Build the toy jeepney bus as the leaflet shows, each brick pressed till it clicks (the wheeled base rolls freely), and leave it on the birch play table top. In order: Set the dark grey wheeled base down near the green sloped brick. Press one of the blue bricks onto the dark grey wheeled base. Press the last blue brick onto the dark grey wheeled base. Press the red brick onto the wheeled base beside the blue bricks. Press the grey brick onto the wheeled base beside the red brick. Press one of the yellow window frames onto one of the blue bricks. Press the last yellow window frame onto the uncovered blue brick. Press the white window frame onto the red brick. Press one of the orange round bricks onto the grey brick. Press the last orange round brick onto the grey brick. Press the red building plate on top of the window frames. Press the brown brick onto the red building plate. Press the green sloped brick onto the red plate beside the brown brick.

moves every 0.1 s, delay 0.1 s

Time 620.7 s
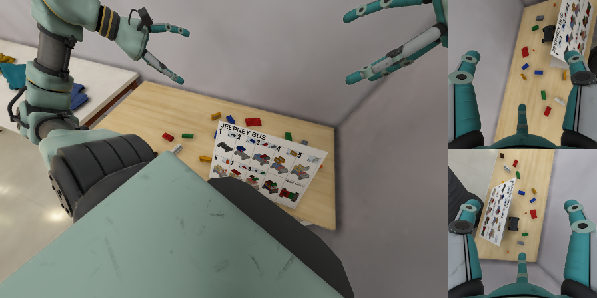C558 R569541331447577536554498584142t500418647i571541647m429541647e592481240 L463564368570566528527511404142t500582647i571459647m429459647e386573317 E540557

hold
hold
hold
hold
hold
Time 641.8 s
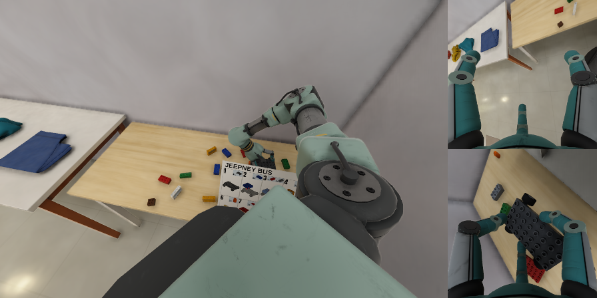C550 R554662367567574496426567504064t500462647i536520647m464519647e563569356 L359568216484566573599511511142t500582647i571459647m429459647e398578132 E459549

Ri459493485 B501501500
Ri459493484m541495485 B506504500
Ri458493484m541494485 B515512502
Ri458493483m542494484 B526520503
Ri457493483 B536527504
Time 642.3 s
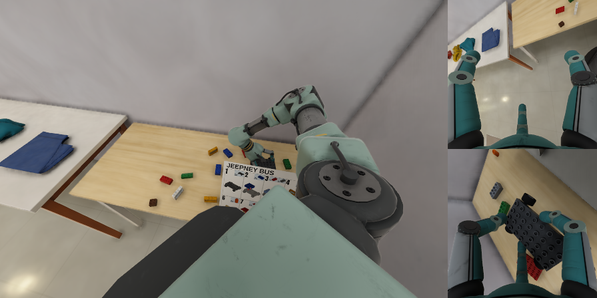C550 R552663367566575496425566504064t500462647i536520647m464520647e557569357 L358567216483566573599512512142t500582647i571459647m429459647e393577133 E459549

Ri457493482m543494483 B543532505
Ri456493482 B548536505
Rm544493483 B550538505
Rm544493482 B549537506
B544534506
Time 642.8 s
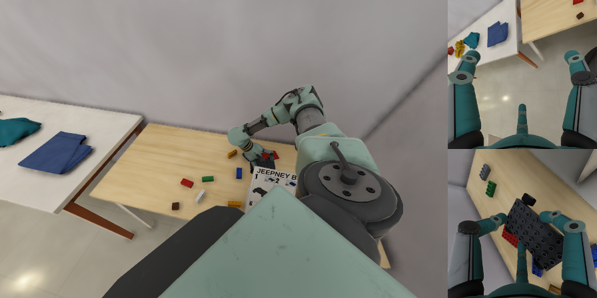C550 R554662367567574496426567504064t500462647i536520647m464520647e560569356 L359568216484567573599511511142t500582647i571459647m429459647e396577132 E459549

B539529504
Rm544494482 B531523503
Ri456494482 B521516502
B510508501
Ri455494482
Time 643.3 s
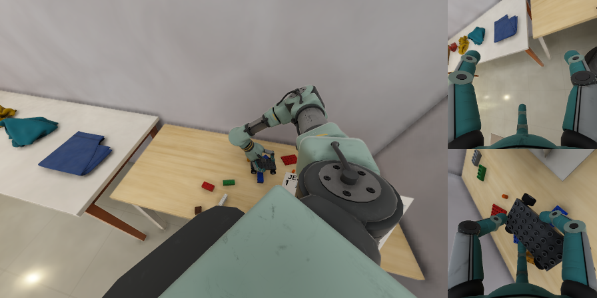C550 R555662366567574496426567504064t500462647i536520647m464520647e566569355 L360568215484566573599511511142t500582647i571459647m429459647e401578131 E459549

hold
hold
Rm545494482
hold
Ri455494482
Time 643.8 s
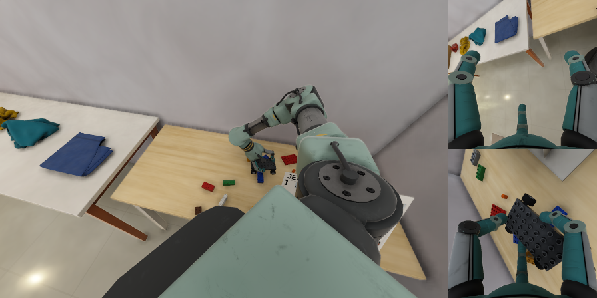C550 R553662367567574496426567504064t500462647i536520647m464520647e562569356 L359568216484566573599512511142t500582647i571459647m429459647e397577132 E459549

hold
hold
hold
Ri455495482m545495482
hold
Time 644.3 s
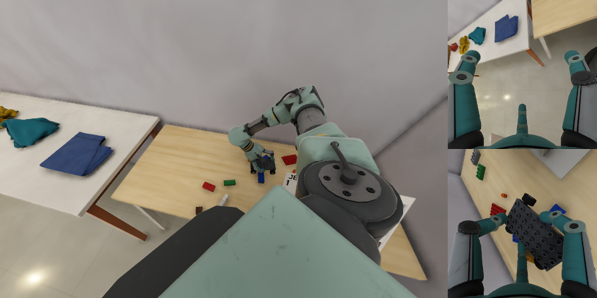C550 R554662367567574496426567504064t500462647i536520647m464520647e563569356 L359568216484566573599511511142t500582647i571459647m429459647e398578132 E459549

hold
hold
hold
E494500
E471501
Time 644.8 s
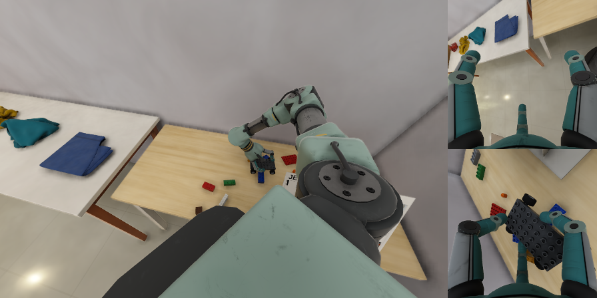C550 R553662367567574496426567504065t500462647i536520647m464521647e563569356 L359568216484566573599511512142t500582647i571459647m429459647e398578132 E459549

E439503
E407504
E388505
E386505
E403504
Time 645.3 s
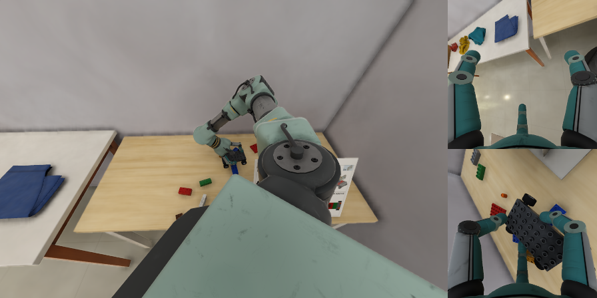C551 R496662377563574522430567475065t500462647i536520647m464521647e510569370 L376568163457566561587511549142t500582647i571459647m429459647e444577100 E437550

E435503
hold
hold
hold
Ri454495482
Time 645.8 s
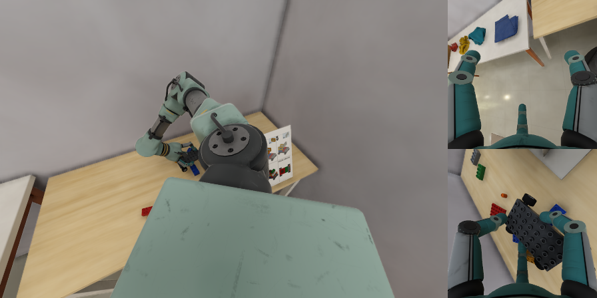C551 R455662371554574539440567456065t500462647i536520647m464521647e469569368 L400567131441566546569511571142t500582647i571459647m429459647e483577090 E420551

hold
Ri454495481
hold
hold
R494493497500499500500
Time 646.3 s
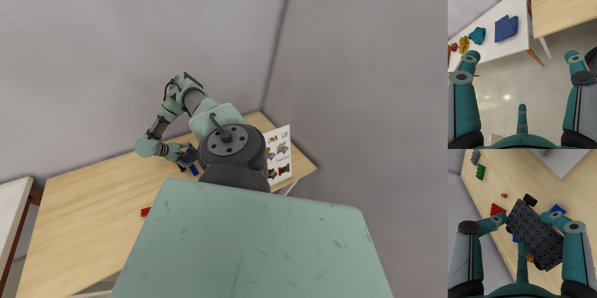C551 R455662371554574539440567456065t500462647i536522647m464521647e469569368 L400567130441566546569511571142t500582647i571459647m429459647e484577090 E420551

R484485494500497500500
R469484488500493500500i455493481
R457488484500490500500
R449498481500488500500
R446507481500488500500
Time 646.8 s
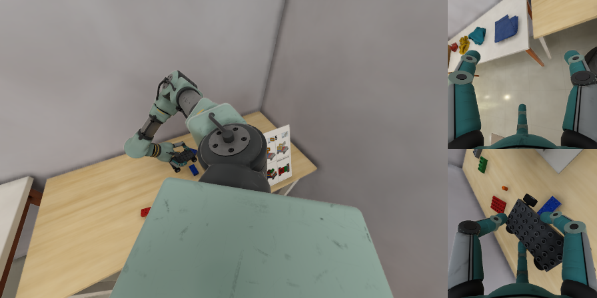C551 R440657366550574544445567450065t500462647i536522647m464521647e459568363 L400567130441566546569511571142t500582647i571459647m429459647e484577090 E420551

R447517481500488499500
R450524482500487499500
R454531484500487500500
R459536486500488501500
R468536489500490501500i455492482
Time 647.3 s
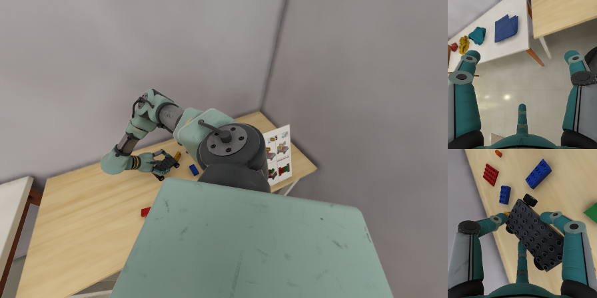C551 R420667359543574552456568441065t500462647i536522647m464521647e444579347 L401567130441566546569511571142t500582647i571459647m429459647e484577090 E420551

R479532493500492500500
R490524497
R497515499
R500508500i456492482
R501504501
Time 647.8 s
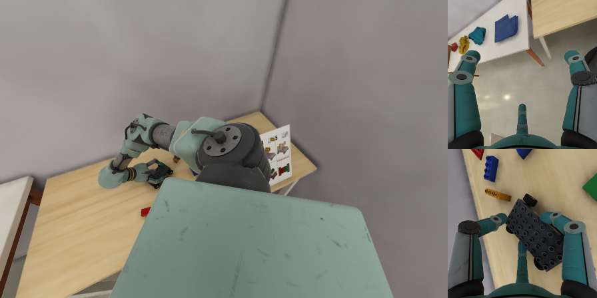C551 R413679357539573556461568438065t500462647i536522647m464521647e440588338 L401567130441566546569511571142t500582647i571459647m429459647e484577091 E420551

R501502501
hold
hold
hold
hold
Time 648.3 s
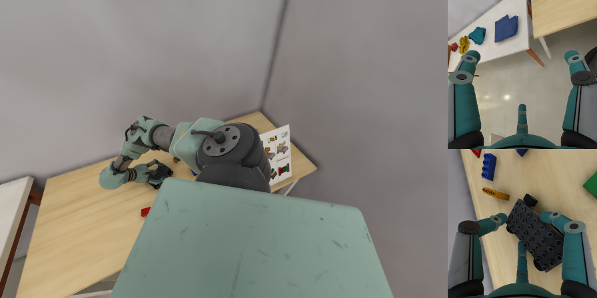C551 R412679357538574556461568438065t500462647i537521647m464520647e440589338 L400567131441566546569511571142t500582647i571459647m429459647e484577091 E420551

Rt500498500i457493483m544496482
Rt500490500i463498486m538501486
R502500502t500483500i469502490m532505490
Ri471503490m530506490
R503500502i472503491m527506491
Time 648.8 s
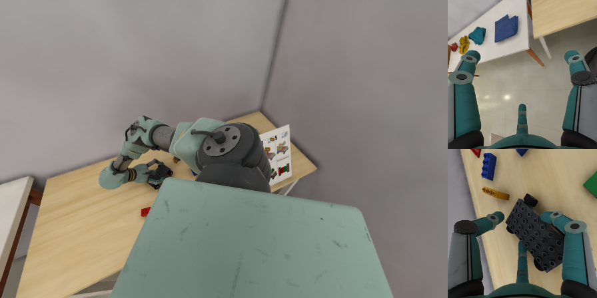C551 R412679357538574556461568438075t500450647i538523647m465523647e440589339 L400567131441566546569511571142t500582647i571459647m429459647e484577091 E420551

R503500501i473502492m525506492
R503500502t500501500m524505493
Rt500497500i478503496m520507496
Ri480503496m518508496
R503501501i481503497m516508497
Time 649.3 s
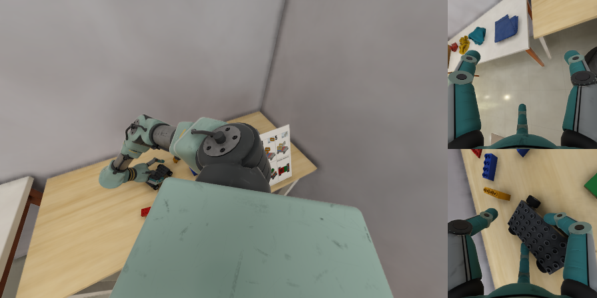C551 R412679357538574556461568438082t500445647i538528645m464528645e440588339 L400567131441566546569511571142t500582647i571459647m429459647e484577091 E420551

Ri483503498m513508498
R503502501500500500500i486501499m511507499
Ri488501500m509507499
Ri490500500m507507499
Ri492500501m505507500
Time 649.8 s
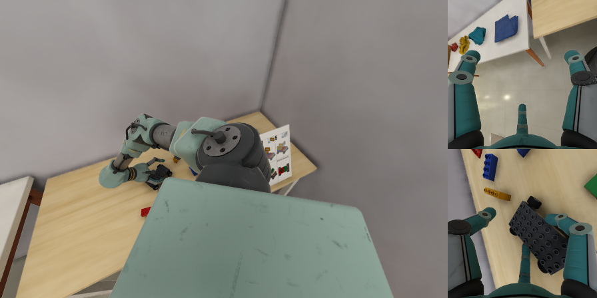C551 R412678357538574556460567438086t500443647i538530646m463531646e440588340 L400567131441566546569511571142t500582647i571459647m429459647e484577091 E420551

Ri494500501m503506500
Ri496501501m501506500
Ri498501500m499504500
Ri500501500m498503500
Ri502501500m496500500
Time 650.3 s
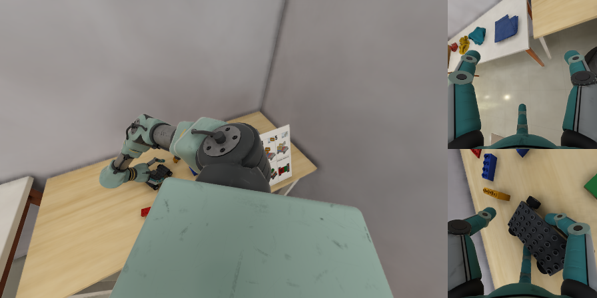C551 R413679357538574556461567437090t500443647i538530647m461536646e441588339 L400567131441566546569511571142t500582647i571459647m429459647e484577091 E420551

Ri504501500m493497500
Ri505500500m492495500
Ri508498500m492494500
Ri508498500m495495500
hold
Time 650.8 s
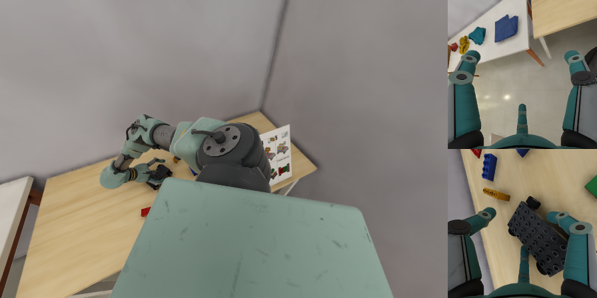C551 R413679357538574556461568438096t500443647i545529647m452530646e441588339 L401567130441566546569511571142t500582647i571459647m429459647e484577091 E420551

hold
R501498501
R501492501
R501484501
R501477500
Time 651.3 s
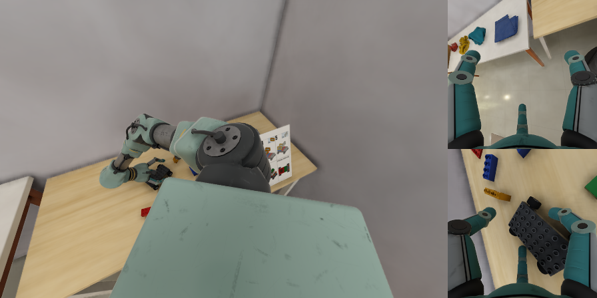C551 R413677357538574556461568438098t500443647i549529647m451528646e441587340 L401567130441566546569511571142t500582647i571459647m429459647e484577091 E420551

R501475500
R501482500
R501490501
hold
hold
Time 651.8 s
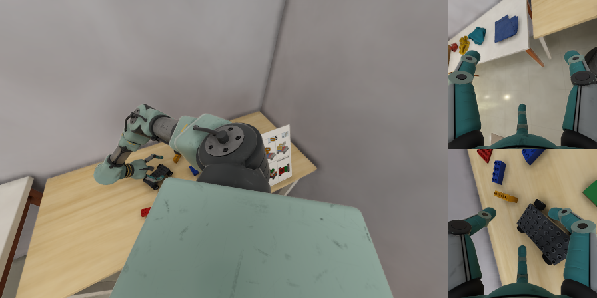C551 R413671357538574556461568438098t500443647i549529647m451528646e441582343 L401567130441566546569511571142t500582647i571459647m429459647e484577091 E420551

hold
hold
hold
R502499501
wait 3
E502500
E518501
E546504
E581507
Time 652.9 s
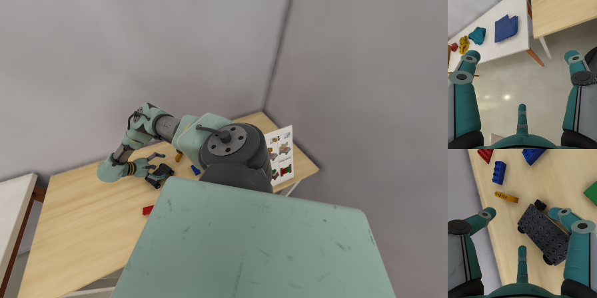C552 R422671363542574553457568441098t500443647i549529647m451528646e449582347 L394567137444566550574511567142t500582647i571459647m429459647e475577092 E424551

E610510
E626511
E626511
E609509
E579506
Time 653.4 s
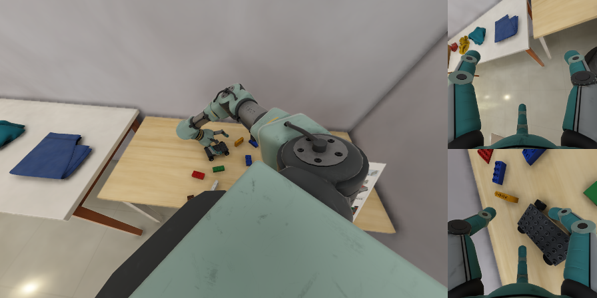C555 R520669384566574516429568480098t500443647i549529647m451528646e532581354 L359566223487566574599511507142t500582647i571459647m429459647e394576138 E462554

hold
hold
hold
hold
hold
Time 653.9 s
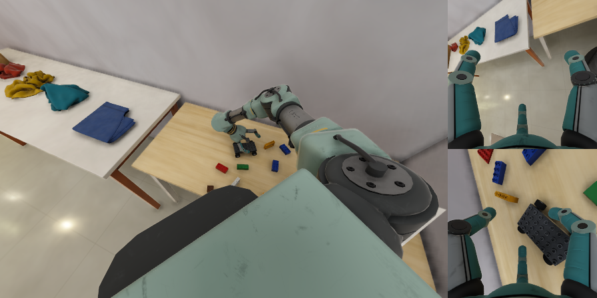C555 R536669381567574509427568488098t500443647i549529647m451528646e545581350 L359566239495566575599511496142t500582647i571459647m429459647e385576150 E468555

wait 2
R508491494500502501500t500502500m501499500
R516483487500504502500t500510500i490494500m511494500
R529480477500508504500t500504500i498499500m503498500
R538485468500511505500t500507500i491495500m510494500
R545492463500513506500t500498500i501501500m498501500
R547498461500514506500
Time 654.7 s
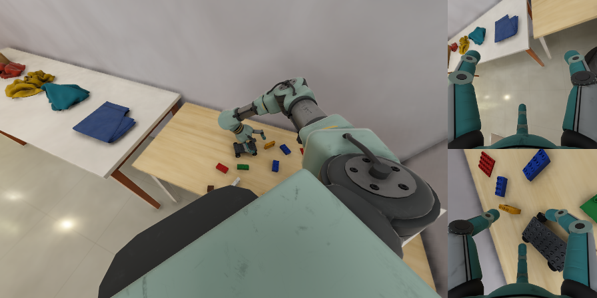C555 R546664372564577503423564495083t500450647i543525647m458524647e562573351 L359566239495566575599511496142t500582647i571459647m429459647e385576150 E468555

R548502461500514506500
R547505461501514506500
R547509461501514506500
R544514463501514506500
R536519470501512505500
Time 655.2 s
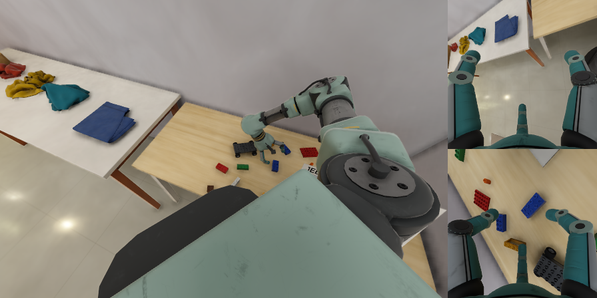C555 R566666355556582491419557513088t500447647i545526647m455526647e585571343 L359566239495566575599511496142t500582647i571459647m429459647e384576150 E468555

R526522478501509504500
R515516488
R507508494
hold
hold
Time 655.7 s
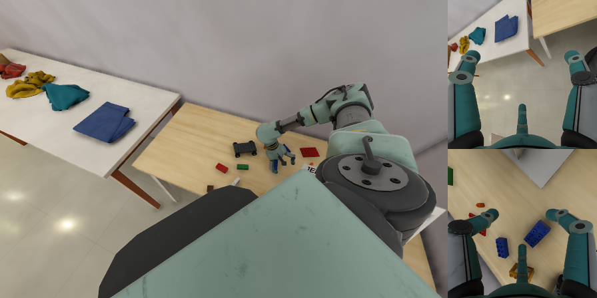C555 R574673348551585487418553522088t500447647i545526647m455526647e590572340 L358566239495566575599511496142t500582647i571459647m429459647e384576150 E468555

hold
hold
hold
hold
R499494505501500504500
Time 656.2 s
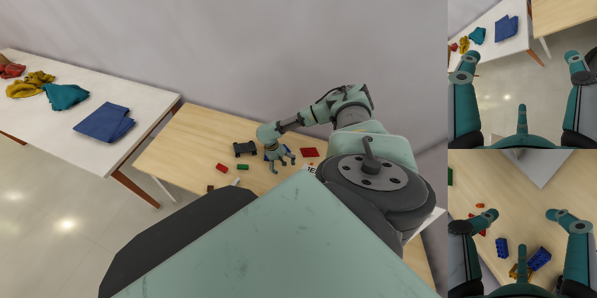C555 R574673348551585487418553522088t500447647i545526647m455526647e590572340 L359566239495566575599511496142t500582647i571459647m429459647e384576150 E468555

R497489510502500508500
R495489517504500514500
R494494520505499519500
R494500522506499522500
R494504522506499522500
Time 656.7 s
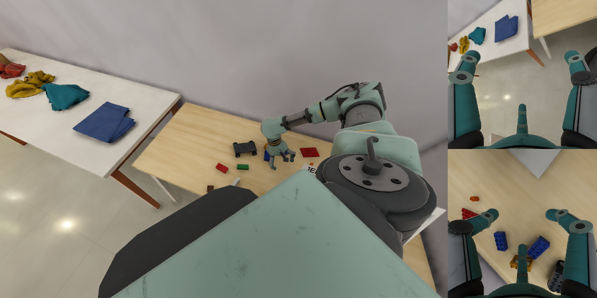C555 R572671354536593491410537523088t500447647i545526647m455526647e598568335 L359566239495566575599511496142t500582647i571459647m429459647e384576150 E468555

R495509520505500518500
R496511516504500514500
R498509509
R499504504501499504500
hold
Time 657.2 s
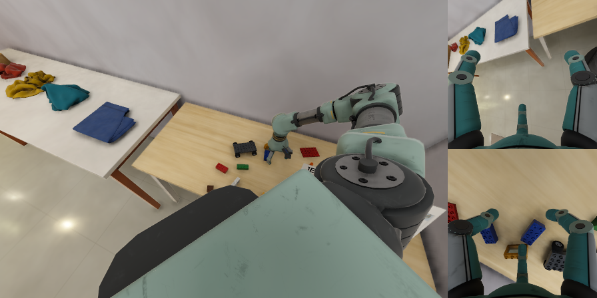C555 R569675361514599496404514524088t500447647i545526647m455526647e601568333 L358566239495566575599511496142t500582647i571459647m429459647e384576150 E468555

hold
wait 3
R500499499
R500500498
hold
R500499498
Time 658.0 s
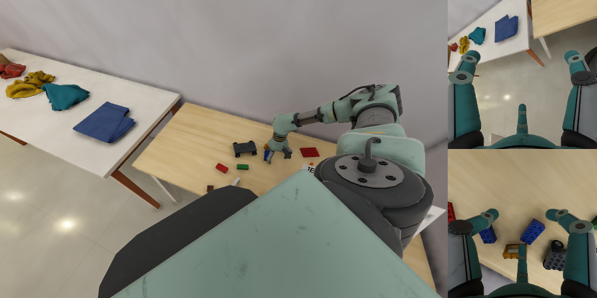C555 R569675361514599496404514523088t500447647i545526647m455526647e601568333 L358566239495566575599511496142t500582647i571459647m429459647e384576150 E468555

hold
hold
hold
R498495500500505500500t500508500i494496500m507496500
R496491501500509500500t500512500i490494500m510494500
R494490502500515499500t500512500m510494500e495497505
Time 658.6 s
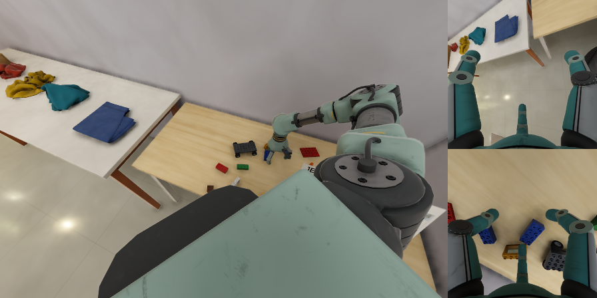C555 R568675361514599496405514526082t500451647i542525647m458524647e601568333 L358566239495566575599511496142t500582647i571459647m429459647e384576150 E468555

R495493501500519499500t500512500i490494500m510494500e494496506
R495496502500522499500t500504499i495497499m505497499
R495497501499523499500t500513496i483490494m517491495
R494497501499524499500t500502500i498498500m501499500
R494497502499524499500t500511498i488493497m511493497
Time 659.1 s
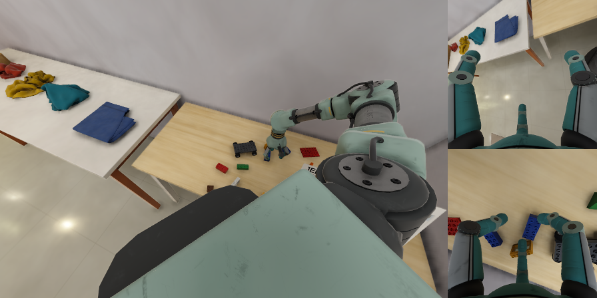C555 R565672362513599491419516556043t500469645i525515644m475515644e599567335 L358566239495566575599511496142t500582647i571459647m429459647e384576150 E468555

R494497502499523499500t500497502i504502503m495502503
R494498502499523499500i503502501
R495498501499523499500
R495499501499523499500m498502500
R495499501499523499500
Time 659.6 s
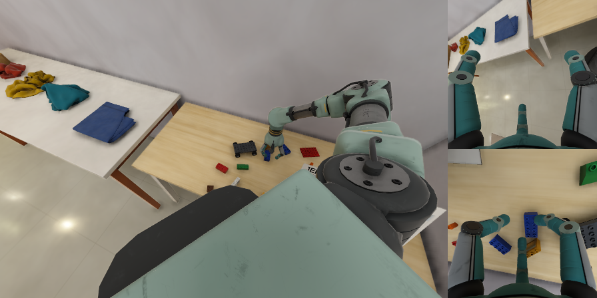C555 R563672363511598485441518579050t500466647i528516646m471516647e597567337 L359566239495566575599511496142t500582647i571459647m429459647e384576150 E468555

R494499501499523499500
R494499501499523499500i501500500
R495499502499523499500
R495500502498523500500
R495500501498523500500
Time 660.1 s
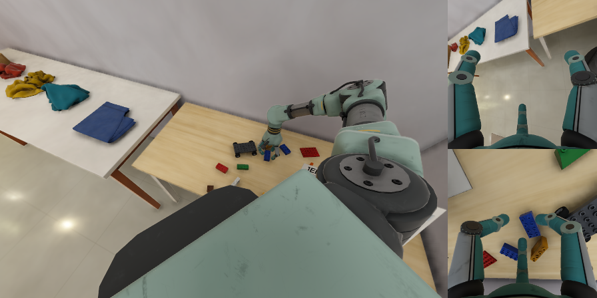C555 R560672363506598481473520594052t500466647i529517646m471517646e595568338 L359566239495566575599511496142t500582647i571459647m429459647e384576150 E468555

R495500501498523500500
R495500501499523500500
R495501501499523500500
R495502501499523500500
R495505501499519500500
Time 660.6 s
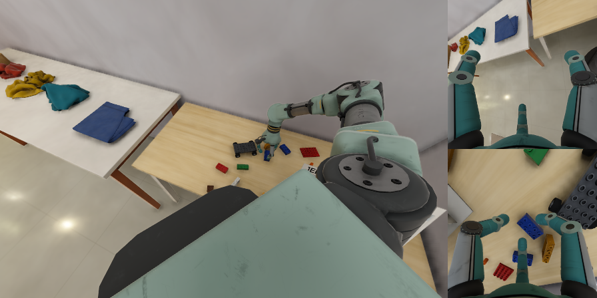C555 R558673364499597477507523597052t500466647i530517646m471517646e594569338 L359566239495566575599511496142t500582647i571459647m429459647e384576150 E468555

R495507501499515500500
R496506500
R499503500500504500500
hold
hold
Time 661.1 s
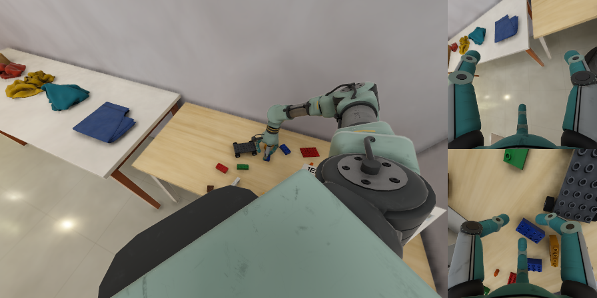C555 R556675365495597477524524594052t500466647i530517646m471517646e593571339 L359566239495566575599511496142t500582647i571459647m429459647e384576150 E468555

hold
hold
R505502498
R511507497
R514513496500500501500
R513516497
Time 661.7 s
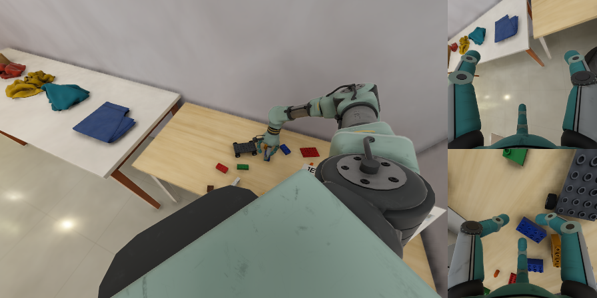C555 R558677364495597477523524594052t500466647i530517646m471517646e594572338 L359566239495566575599511496142t500582647i571459647m429459647e384576150 E468555

R509517497
R505514498
R502509499
R500505499
hold
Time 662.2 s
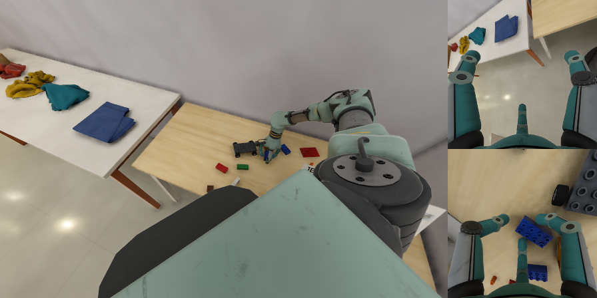C555 R561683363494597477523524594052t500466647i530517646m471517646e592575338 L359566239495566575599511496142t500582647i571459647m429459647e384576150 E468555

hold
hold
Rt500509500i493496500m507496500
Rt500512500i490494500m510494500
Rt500513500i490494500m510494500
Rt500503499i497498499m503498499
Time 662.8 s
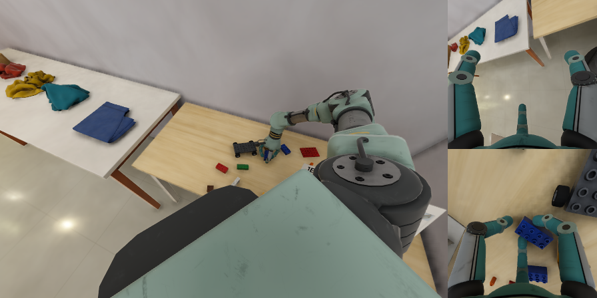C555 R560684363494597477523524594032t500478647i523512647m478512647e592575338 L359566239495566575599511496142t500582647i571459647m429459647e384576150 E468555

Rt500509496i487493494m512493494
Rt500516491i476488486m524487486
Rt500523487i468484479m531483479
Rt500519489m531485480
R501497500m531486480e497497503
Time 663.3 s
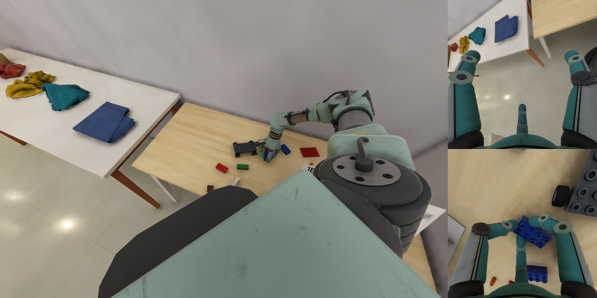C555 R561684363494597477523524594024t500484643i521509645m479508645e592575338 L359566239495566575599511496142t500582647i571459647m429459647e384576150 E468555

R501494500t500517490
R500487500
R501477499m531487480
R500467499
R501462499
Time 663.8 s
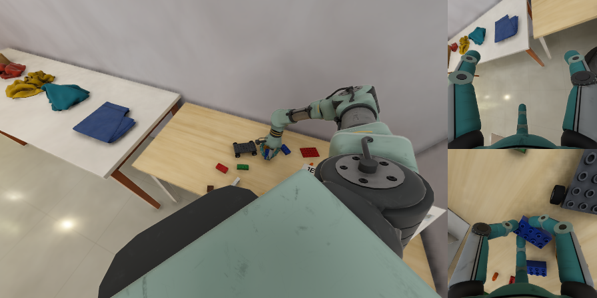C555 R561677364494597477523524594024t500484643i521509645m480509645e595570337 L359566239495566575599511496142t500582647i571459647m429459647e384576150 E468555

R500468499
R501481499
R500492499
hold
hold
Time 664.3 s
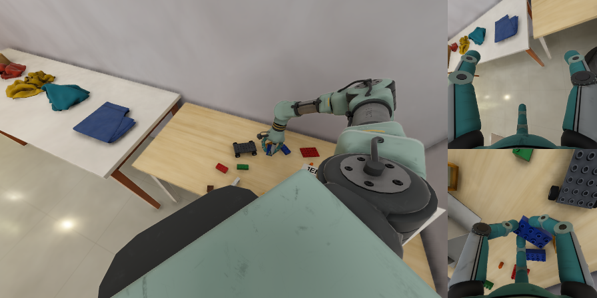C555 R561669364494597477523524594024t500484643i521509645m480509645e598566336 L358566239495566575599511496142t500582647i571459647m429459647e384576150 E468555

hold
R497493501500496500500
R494488503500491500500
R489486505500485500500t500516491i469487480m532488479
R487488506500481500500
R486491507500479500500
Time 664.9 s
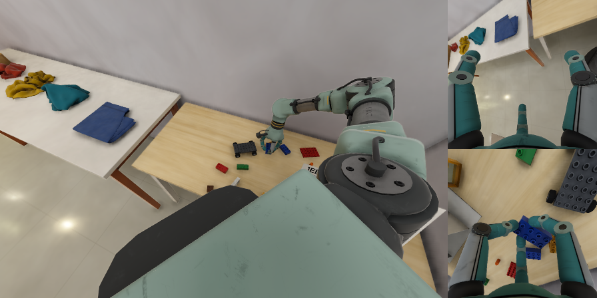C555 R558666365497597476512524596024t500484643i521509645m480509645e596565337 L358566239495566575599511496142t500582647i571459647m429459647e384576150 E468555

R486492508500478500500
R485493508500477500500
R486494508500477500500
R485495508501477501500i468488480
R485495508501477501500
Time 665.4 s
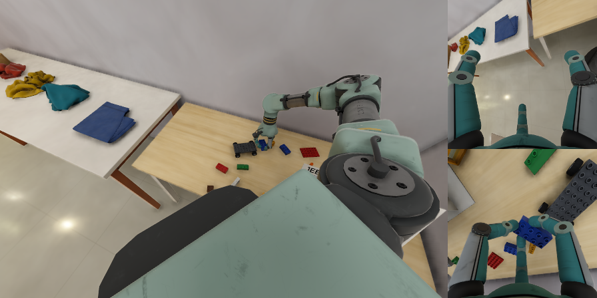C555 R552663369505597476479524595024t500484643i521509645m480509645e590566341 L359566239495566575599511496142t500582647i571459647m429459647e384576150 E468555

R485496508501477500500
R485496508500477500500
R485497508500477500500
R484497507500477500500e481501509
R485498507501477500500e481501509
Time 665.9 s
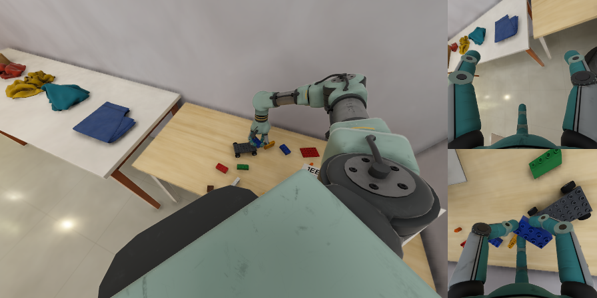C555 R545662373512597480447523582024t500484643i521509645m480509645e583568345 L359566239495566575599511496142t500582647i571459647m429459647e384576150 E468555

R485499507501478501500
R485499508500478501500t500515492i467489480
R485499508500477501500
R485500508500477500500
R485501508501477500500
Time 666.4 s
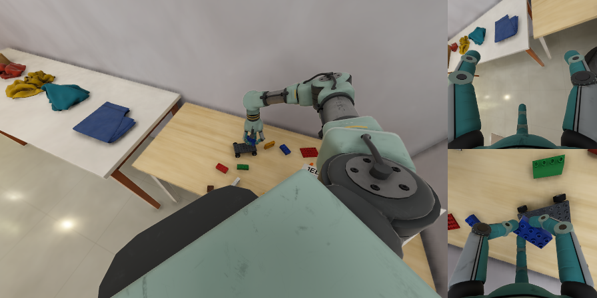C555 R538662377518597486420523556024t500484643i521509645m480509645e576569348 L359566239495566575599511496142t500582647i571459647m429459647e385576150 E468555

R485503507500478500500
R486503507500477500500
R486505507500477501500
R487506507501477501500i467488479m533488479
R488508506500477501500
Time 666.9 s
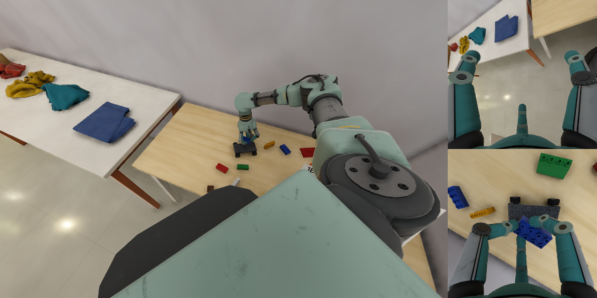C555 R531664380521598493406522525024t500484643i521509645m480509645e569572349 L359566239495566575599511496142t500582647i571459647m429459647e385576150 E468555

R489509506500477500500
R491512505500478500500
R492514503500478501500
R495516502501481501500
R497516502501485501500
